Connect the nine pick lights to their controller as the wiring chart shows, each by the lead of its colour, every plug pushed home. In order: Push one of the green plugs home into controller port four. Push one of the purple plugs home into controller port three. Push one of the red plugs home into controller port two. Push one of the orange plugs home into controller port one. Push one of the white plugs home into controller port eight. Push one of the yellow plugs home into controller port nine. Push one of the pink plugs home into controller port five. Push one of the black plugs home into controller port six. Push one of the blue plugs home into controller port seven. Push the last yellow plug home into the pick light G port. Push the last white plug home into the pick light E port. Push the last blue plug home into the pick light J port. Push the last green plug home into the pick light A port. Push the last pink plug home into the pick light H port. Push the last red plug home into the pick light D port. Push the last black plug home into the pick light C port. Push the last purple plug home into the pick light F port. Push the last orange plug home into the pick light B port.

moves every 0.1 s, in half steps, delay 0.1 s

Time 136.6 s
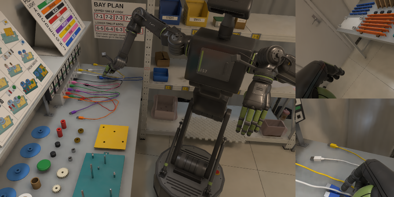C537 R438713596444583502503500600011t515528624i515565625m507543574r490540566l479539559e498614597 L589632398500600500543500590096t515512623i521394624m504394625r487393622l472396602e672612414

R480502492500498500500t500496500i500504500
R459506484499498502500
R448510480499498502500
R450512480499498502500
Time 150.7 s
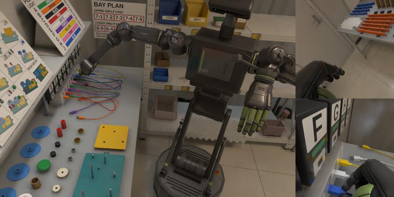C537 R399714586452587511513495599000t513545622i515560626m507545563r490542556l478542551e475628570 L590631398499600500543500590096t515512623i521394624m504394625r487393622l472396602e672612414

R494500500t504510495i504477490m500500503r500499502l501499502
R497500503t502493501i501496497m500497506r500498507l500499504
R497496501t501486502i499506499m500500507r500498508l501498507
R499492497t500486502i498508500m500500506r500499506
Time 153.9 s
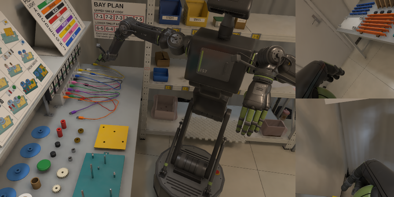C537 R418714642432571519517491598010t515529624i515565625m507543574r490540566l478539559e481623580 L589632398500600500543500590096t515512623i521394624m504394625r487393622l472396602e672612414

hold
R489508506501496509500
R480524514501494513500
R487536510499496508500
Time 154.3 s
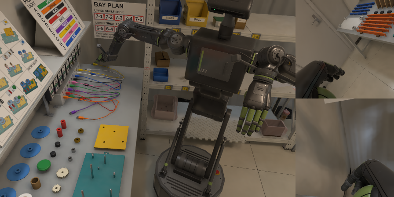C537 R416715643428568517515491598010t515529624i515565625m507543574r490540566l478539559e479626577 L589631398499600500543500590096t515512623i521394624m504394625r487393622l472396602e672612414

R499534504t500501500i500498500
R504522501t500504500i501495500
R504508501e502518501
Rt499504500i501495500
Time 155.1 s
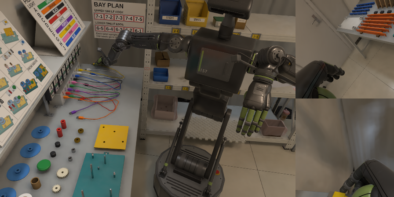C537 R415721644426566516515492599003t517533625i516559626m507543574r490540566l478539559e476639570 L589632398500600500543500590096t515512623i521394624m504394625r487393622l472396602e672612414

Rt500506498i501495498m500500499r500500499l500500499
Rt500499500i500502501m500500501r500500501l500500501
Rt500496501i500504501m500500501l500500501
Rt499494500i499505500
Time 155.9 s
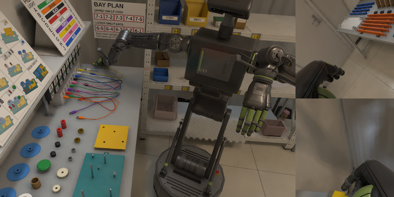C537 R415721644427566516515492599011t518528624i515566626m507544574r490540566l478539559e476639570 L589632398500600500543500590096t515512623i521394624m504394625r487393622l472396602e672612414

R503492499t495495501i500499500
R503482499t494496501
R508472497
R516464491t500503500
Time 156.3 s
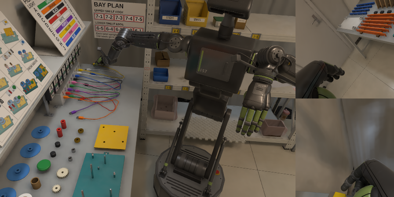C537 R415720644427566516515492599016t513524625i515565626m507544574r490540566l479539559e476637570 L589632398500600500543500590096t515512623i521394624m504394625r487393622l472396602e672612414

R520464486t502505500
R518472486e505458510 Le500500500
R512482492t502502500
Rt501501500
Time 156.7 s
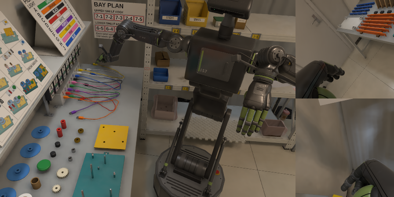C537 R418713641427566516515492599011t514528625i515565626m507544574r490540566l479539559e477626574 L589632398500600500543500590096t515512623i521394624m504394625r487393622l472396602e672612414

hold
hold
hold
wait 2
R504496501
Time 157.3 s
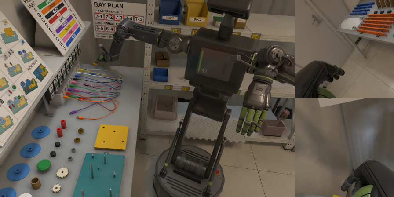C537 R418713641427566516514492599011t515528625i515565626m507544574r490540566l479539559e477624574 L589632398500600500543500590096t515512623i521394624m504394625r487393622l472396602e672612414

R504496501
hold
hold
R491508507501504496500
R478518513500506494500
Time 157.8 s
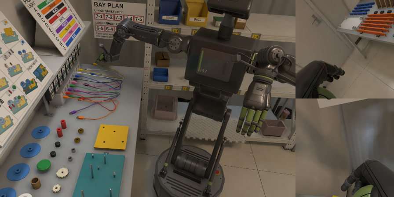C537 R419713642427566516515492599011t515528625i515565626m507544574r490540566l479539559e477624574 L589632398500600500543500590096t515512623i521394624m504394625r487393622l472396602e672612414

R479524511500504494500
R486526508
R494524504501502498500
R502520501t500506500i500493500
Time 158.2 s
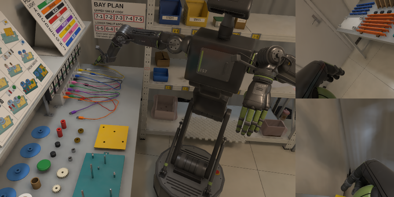C537 R414718644430569518517491598011t515528625i515565626m507544574r490540566l479539559e476634572 L589632398500600500543500590096t515512623i521394624m504394625r487393622l472396602e672612414

R504510500
R504506500t499506500i501493500
Rt498506499i501494499
Rt499510496i502489496r500500499
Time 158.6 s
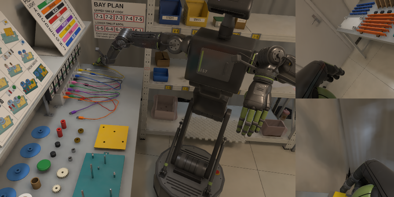C537 R414721644430569519518491598004t517533625i515559626m507544574r490540566l479539559e477638571 L589632397500600501543500590096t515512623i521394624m504394625r487393622l472396602e672612414

Rt500520492i504480491m500500497r500500497l500500497
Rt500528488i505473487
R503496499m500500497r500500497
R510474497500498500500t500526489m500500497r500500497l501501498
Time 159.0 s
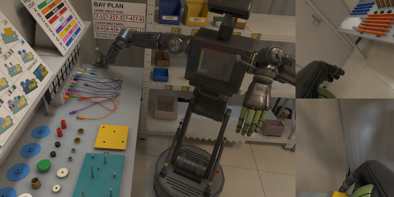C537 R414721645430569519518491598001t518534624i518557626m507544571r490540564l479539557e477638571 L589632398500600500543500590096t515512623i521394624m504394625r487393622l472396602e672612414

R514446491500496500500t500523491i503477490m500500497r500500497l501501498
R510424474500494500500t501520493i503480492m500500497r500500497l501501498
R506420453500494500500t501517494i502482493m500500497r500500497l500500498e514398518
R496430434500492500500t503520492i503480491m500500497l500500498
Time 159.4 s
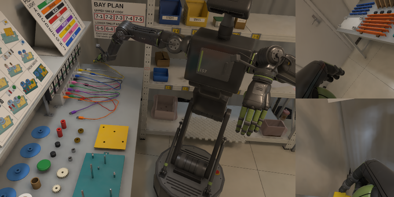C537 R416712642430569518515491598001t516535624i517558626m507544568r490540560l479540554e477624574 L589631398500600500543500590096t515512623i521394624m504394625r487393622l472396602e672612414

R485444419499492497500t503523491i504477490m500500497r500501498l500500498
R479452410498492499500t504525490i500474488r500501498l500501498
R480454408500492500500t508525489i496474486m500501498
R481454407500492500500t510525490i501473487r500501499
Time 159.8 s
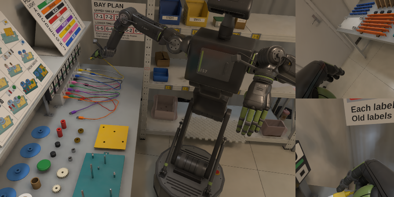C537 R413699625430570514511491599000t512536623i520557626m507544564r490541557l479541552e481607576 L589632398500600500543500590096t515512623i521394624m504394625r487393622l472396602e672612414

R479456410500492500500t510526489i505474487
R471464420500492500500
R463478436498494499500t502526489i505475488r499502499
R459494462498496499500t499523491i504479491
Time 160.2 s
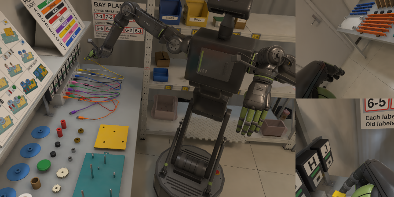C537 R408690606429570511505490599001t521535624i516557625m507545563r490541557l479541551e483599575 L589632398500600500543500590096t515512623i521394624m504394625r487393622l472396602e672612414

R464506488500496500500t497515495i502486495l500501499
R479506498t497512496i502489496
hold
hold
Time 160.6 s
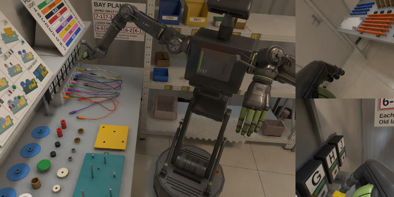C537 R400691601430571509503490600002t520534624i516558626m507545563r490543556l478542550e481603574 L589632398500600500543500590096t515512623i521394624m504394625r487393622l472396602e672612414

hold
hold
R500502500504496506500
R499506497511494511500
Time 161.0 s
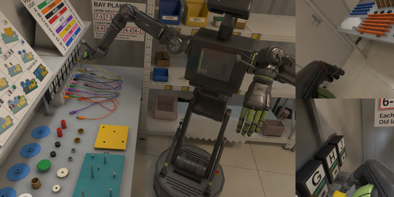C537 R400690601429570509503491600002t519535624i516558626m507545563r490543556l478542550e481603574 L589632398500600500543500590096t515512623i521394624m504394625r487393622l472396602e672612414

R499508497513494511500
R499506497510494513500
R496502499505496509500
R496498500503498503500
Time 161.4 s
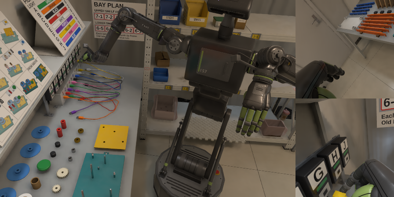C537 R399692600423563510499483598002t519535624i516558626m507545563r490543556l478542550e480607574 L589632398500600500543500590096t515512623i521394624m504394625r487393622l472396602e672612414

R497496501
hold
R502498501
hold
Rt498511496i502487495
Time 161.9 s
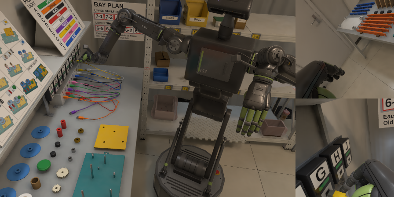C537 R398692600422562510498481598002t519535624i516558626m507545563r490543556l478542550e479608574 L589632398500600500543500590096t515512623i521394624m504394625r487393622l472396602e672612414

hold
R502496501
R500494500498502499500
R498492499t501513496i502488496l500500501
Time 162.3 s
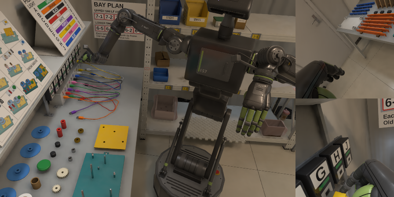C537 R398692600423562510498481598002t517534624i516557625m507545563r490543556l478542550e479608574 L589632398500600500543500590096t515512623i521394624m504394625r487393622l472396602e672612414

R496494500
R491494501
R489492500
R489492500
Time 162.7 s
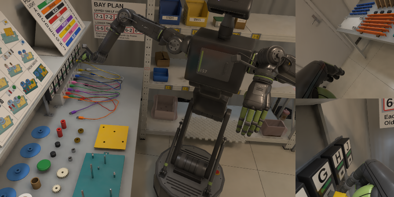C537 R397692600423563511499482598002t517534624i516558626m507545563r490543556l478542551e479608574 L589632398500600500543500590096t515512623i521394624m504394625r487393622l472396602e672612414

R492494499t502515495i502484494
Rt503517494i503482493
Rt504520493i504479491
Rt504522492i504477490
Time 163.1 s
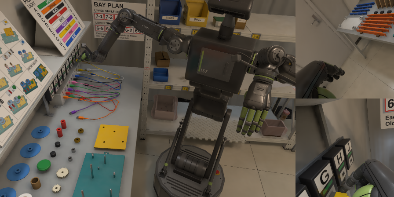C537 R396691600423563511499482598002t516535624i516558626m507545563r490543556l478542551e479608574 L589632398500600500543500590096t515512623i521394624m504394625r487393622l472396602e672612414

R494496500t504526490i505473488
R490496498t504525490
R488496497i504472487
R486498497
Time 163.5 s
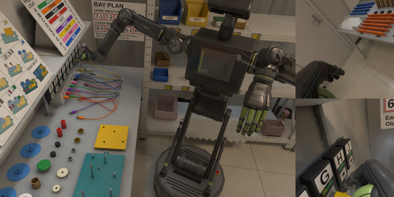C537 R396691600423563511499482598001t516536624i516558626m507545563r490543556l478542551e479609573 L589632398500600500543500590096t515512623i521394624m504394625r487393622l472396602e672612414

R487498499
hold
hold
R492498499
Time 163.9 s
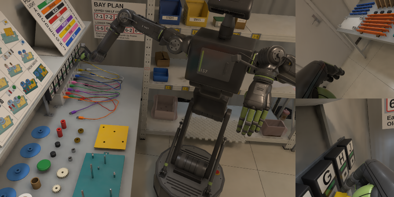C537 R395691600423563511499482598001t516536624i516558626m507545563r490543556l478542551e479609573 L589632398499600500543500590096t515512623i521394624m504394625r487393622l472396602e672612414

hold
R490498498t505529486i507468483
R487498499t505530486i507467482
Rt502516494i503482493
R492498499t500499500i500500501
R496498500t500498500i500502500
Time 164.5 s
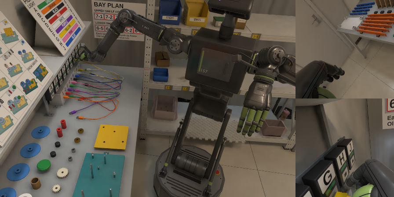C537 R395691600423563511499482598001t516535624i516559626m507545563r490543556l478542551e479609573 L590632398499600500543500590096t515512623i521394624m504394625r487393622l472396602e672612414

R500500500t501496500i500503499
R513500501495504502500
R530500501481510505500
R530498501478512506500i500502500m500500502r500499501l500499501
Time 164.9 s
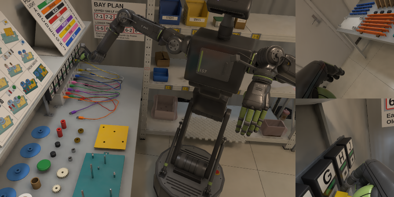C537 R395691600423562510502486599007t517532624i516562625m507545563r490543556l478542551e479609573 L588632398500600500543500590096t515512623i521394624m504394625r487393622l472396602e672612414

R517496500t499500500i500501500r500500503l501498504
Rm500499507r500499504
R502498501500500500500t499500501m500499504r501497505l501498505
Ri500499500m500498505r500497504l500500503
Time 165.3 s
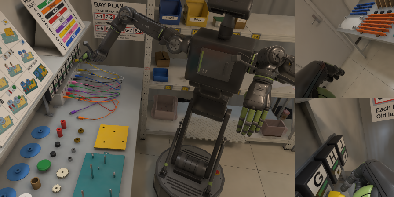C537 R398691600421561509506494600007t516531624i516563625m507544568r490542560l478540555e480606574 L589632398500600500543500590096t515512623i521394624m504394625r487393622l472396602e672612414

Rm500499504r500498504l500500503
Rr500500502
R503496499r500500502
R503498499t499506500i500495500m499501502r500501502l501499501
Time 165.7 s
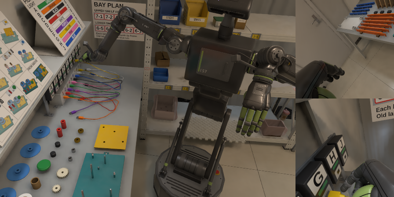C537 R398691600421561509506494600006t516531625i516563625m507542572r490539564l478540558e480606574 L589632398500600500543500590096t515512623i521394624m504394625r487393622l472396602e672612414

Rl501499501
Rt500506500i501494500
Rt501505498i501495498
Rt502516494i503484494m500500498r500500498l500500498
